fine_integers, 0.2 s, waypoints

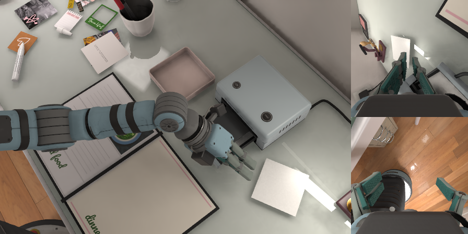R 454 -212 -20, 0 0 -100, 0 -100 0, 120. L 600 353 52, 68 -15 -72, -70 16 -69, 14. Camera 543 89 848, -13 42 -90, 99 16 -7
45417,-21202,-1968,31404,1,10,11995,59999,35344,5182,-15868,19943,-8011,1418

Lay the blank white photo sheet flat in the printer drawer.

45409,-21200,-1965,31414,0,-1,11999,60684,34749,4955,-15406,20435,-8209,1418
